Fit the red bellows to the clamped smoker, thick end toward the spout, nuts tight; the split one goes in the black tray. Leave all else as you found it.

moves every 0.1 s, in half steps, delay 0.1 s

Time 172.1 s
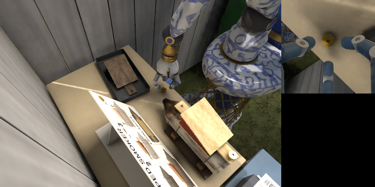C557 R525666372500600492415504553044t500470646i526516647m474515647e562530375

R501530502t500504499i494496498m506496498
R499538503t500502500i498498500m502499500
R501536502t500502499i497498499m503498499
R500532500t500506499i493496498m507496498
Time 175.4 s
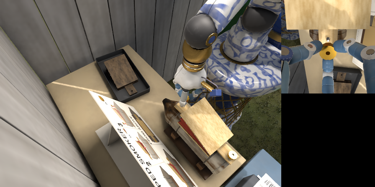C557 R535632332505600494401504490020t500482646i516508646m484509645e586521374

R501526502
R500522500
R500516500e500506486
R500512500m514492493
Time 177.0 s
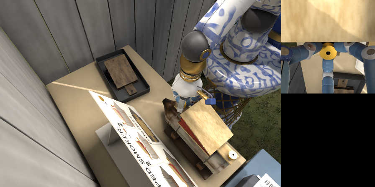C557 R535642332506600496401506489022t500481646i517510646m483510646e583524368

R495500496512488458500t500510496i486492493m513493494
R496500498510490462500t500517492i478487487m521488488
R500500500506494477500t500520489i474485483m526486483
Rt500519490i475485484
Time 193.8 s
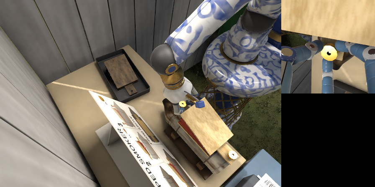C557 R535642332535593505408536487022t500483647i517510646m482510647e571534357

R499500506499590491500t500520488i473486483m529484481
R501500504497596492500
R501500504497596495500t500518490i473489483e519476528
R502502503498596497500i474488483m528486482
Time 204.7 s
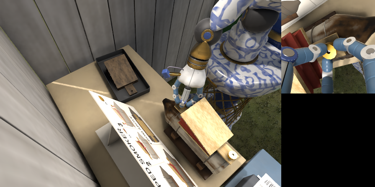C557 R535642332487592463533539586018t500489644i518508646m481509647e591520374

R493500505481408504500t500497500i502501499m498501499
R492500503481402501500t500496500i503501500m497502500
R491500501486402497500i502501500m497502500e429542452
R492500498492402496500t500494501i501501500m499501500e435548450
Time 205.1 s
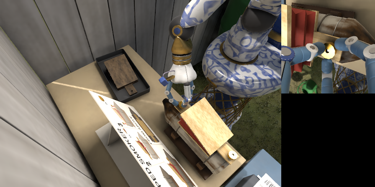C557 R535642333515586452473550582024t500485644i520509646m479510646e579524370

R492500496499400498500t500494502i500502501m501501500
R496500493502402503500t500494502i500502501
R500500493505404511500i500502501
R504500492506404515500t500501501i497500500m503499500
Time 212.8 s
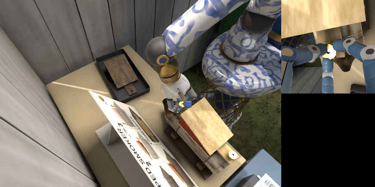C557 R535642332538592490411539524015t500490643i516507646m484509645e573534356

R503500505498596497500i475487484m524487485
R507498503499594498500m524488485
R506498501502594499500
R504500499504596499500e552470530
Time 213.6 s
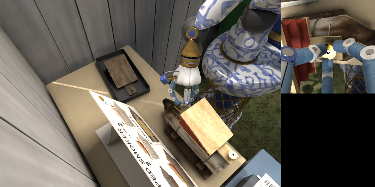C557 R535642332495592461513539591014t500490643i515508645m484508645e589521370

R501502497502522499500t500499500i500501500m499500500
R498502501493474500500i500501500m499500500
R496502505483432504500t500498500i501501499m499500500e459510494
R495500506479412505500t500497500i501500499m499501499
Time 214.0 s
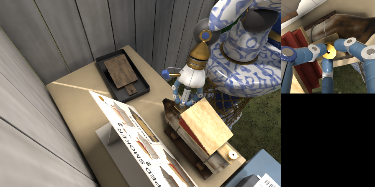C557 R535642332488592463530539587018t500489643i517509646m482509646e591520372

R492500503479406502500t500497500i503501499m498501499
R491500501484404498500
R490500500491404497500t500496501m498501501
R493500497497404499500t500494502i501501501m499501501
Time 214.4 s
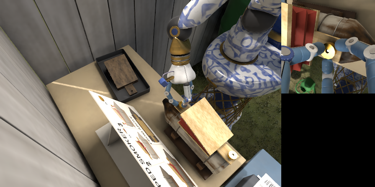C557 R535642333518586452470551581023t500485644i519510645m480510645e577527366

R494500495501404502500t500494502m500501501e461542454
R497500492504406507500t500495502i500501501m501501501
R502502492506406513500t500498502i500501501m500501501
R507502493506406520500t500503501i496499501m503499501
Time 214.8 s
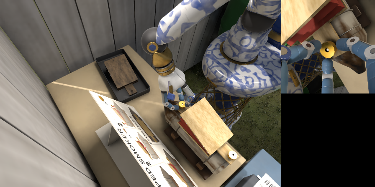C557 R534642333544587477423549540029t500479646i520511646m480511646e569535357

R508500494504408524500i496498500m504499500
R507500496500434517500t500506500i496498500m505498500
R503502498500474507500t500505500i501500500m505497500
R500500500501496502500t500505500m501500500
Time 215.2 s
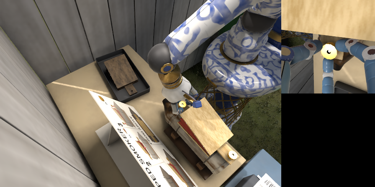C557 R535642332536593505408537485023t500482647i517511647m482510647e573535353

R502502499t500506497i492495496m507496496
R502502499t500513493i481488490m517491490
R500502500499528498500t500520488i473484483m526485483
R498500501498564494500t500520488i473484482m526485482e497498507
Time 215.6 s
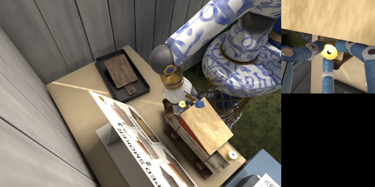C557 R535642332535593507408536483020t500485646i517510646m483509646e574535353

R499502503499584491500t500518490i474485483m527485482
R502502503500588493500i475486484m526486483
R503500505498588494500i476486484m526487483
R504500502498590497500
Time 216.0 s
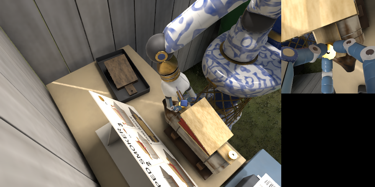C557 R535642332537592485415540533014t500490644i515508646m483508646e573534356

R506500501499590498500
R506500501499588498500
R504500499502588499500
R506500498504590499500e550472527
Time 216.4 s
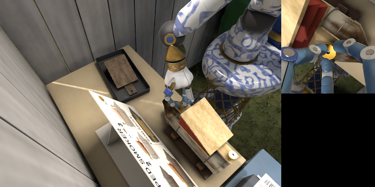C557 R535642332521591463454542578014t500490644i515508646m483508646e579527363

R505500497504590499500
R505500497506588498500t500513492i478487486m524488485
R502500496505562497500t500506497i489494495m511494495
R501502497502528499500t500499500i499501500m499498500
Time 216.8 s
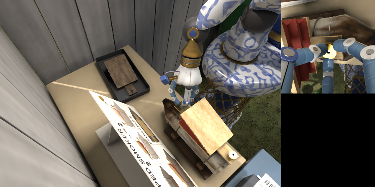C557 R535642332495592461512539591015t500490644i517507646m485510646e589522369

Ri498502499m497498500
Rt500498500i499502499m497498500
Rt500497501i499502499m498499500
Rt500494501i501503499m497501500
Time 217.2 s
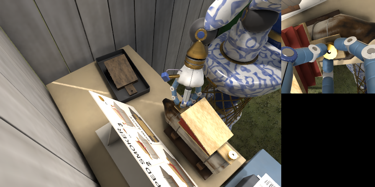C557 R535642332490592463523538590018t500490643i519508646m482510646e591521370

Rt500487503i503504500m495503500
Rt500484503i504505500m496503500
R500500500t500485503i502502501m499502500
Rt500496501
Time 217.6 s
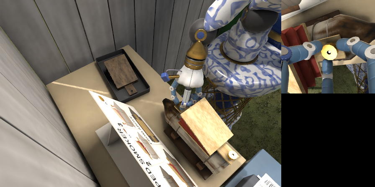C557 R535642332490592463523538589029t500479645i520511646m479511646e591521370

R499496503t500496501i504502501m495505501
R501482509t500498500i504502500m493506501
R505462514i504502500m495503501
R504446517m498501500
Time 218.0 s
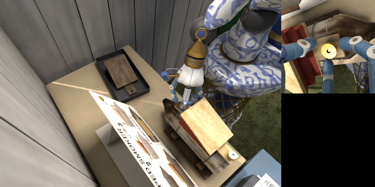C557 R535640333490592463523538589041t500471647i524514647m475515647e592520372

R502434513496500501500t500497500i503502500m498500500
R495420503482500505500t500492500i508504500m494503500
R489406491467500513500t500486500i512507500m489506500
R483394482458502516500t500483500i515508500m486508500e510506646
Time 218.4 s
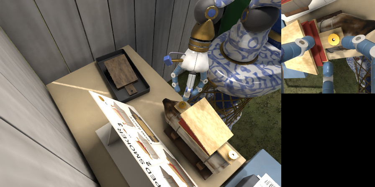C557 R535626335488590457522545587049t500467647i528516647m472516647e596516392

R483390478454502517500t500482500i516509500m484509500e505518639
R484396477455500516500t500482500i516510500m483510500e499526616
R484410480463500513500t500485500i514508500m485509500e494528594
R490436485472500509500e490524567
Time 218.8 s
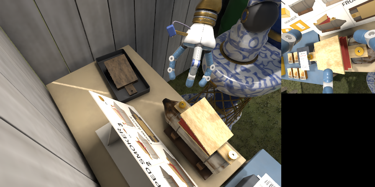C557 R531602329478569431516572568090t500446647i546526647m454526647e598519421

R493460490482500505500e490516543
R497482495491500504500
hold
hold
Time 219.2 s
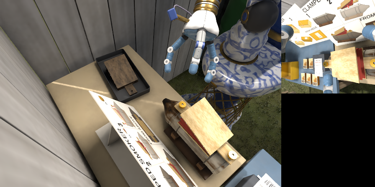C557 R530592327475558422512582556110t500437647i554531647m445532647e596523430

hold
hold
hold
hold
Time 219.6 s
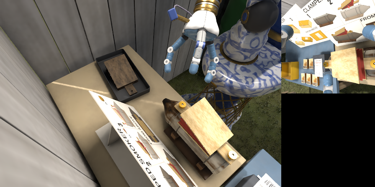C557 R530592327475557422512582556110t500437647i554531647m445532647e596523431

hold
hold
hold
hold
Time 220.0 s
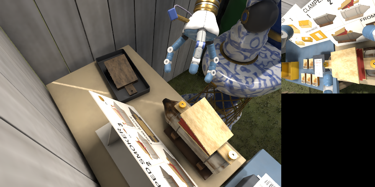C557 R530592327475557422512582556110t500437647i554531647m445532647e596523431

done
